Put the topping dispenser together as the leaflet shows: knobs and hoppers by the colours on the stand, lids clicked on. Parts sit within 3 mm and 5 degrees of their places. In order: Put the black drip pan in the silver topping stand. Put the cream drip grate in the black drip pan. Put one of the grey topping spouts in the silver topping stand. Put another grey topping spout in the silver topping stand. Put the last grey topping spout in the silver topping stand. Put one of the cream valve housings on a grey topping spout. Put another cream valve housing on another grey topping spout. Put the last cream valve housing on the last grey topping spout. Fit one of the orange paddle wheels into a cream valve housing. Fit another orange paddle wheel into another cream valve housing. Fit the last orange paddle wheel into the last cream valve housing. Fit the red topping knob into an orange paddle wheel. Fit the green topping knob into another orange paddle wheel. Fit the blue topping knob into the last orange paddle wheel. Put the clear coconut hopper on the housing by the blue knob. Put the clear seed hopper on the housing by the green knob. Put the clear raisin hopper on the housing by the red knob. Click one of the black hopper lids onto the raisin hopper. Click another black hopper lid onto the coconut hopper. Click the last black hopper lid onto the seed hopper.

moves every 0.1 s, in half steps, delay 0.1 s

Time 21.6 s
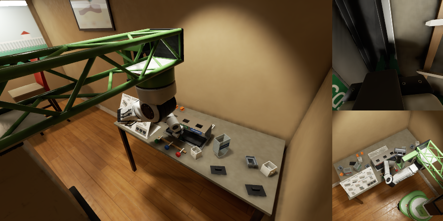C534 R516715471526591533444542429014e432622427

R473406467
R470392462
R473390465
R482400473
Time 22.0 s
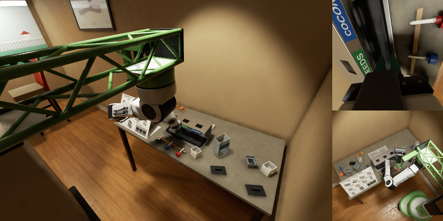C534 R510692463526591533444543429028e419609424

R491424486e477460495
R497448495500500500500
R500474500
hold
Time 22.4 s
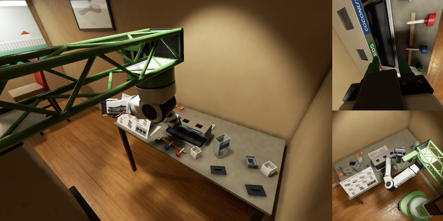C534 R509680461526590534444543429052e416602423

hold
hold
B500504500
B502514500
B504526500
